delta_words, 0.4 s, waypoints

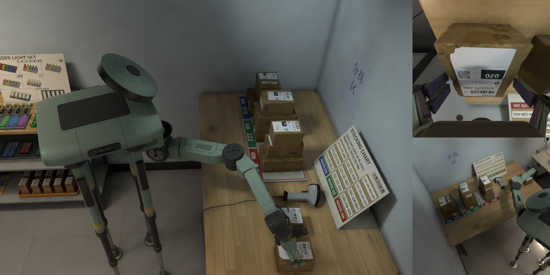R 364 1357 747, 45 89 2, -4 0 100, 120. Base. Camera 1438, 0 69 73, 100 1 0

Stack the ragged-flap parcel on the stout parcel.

R down 21 away 1 tipaway 0 B500500500
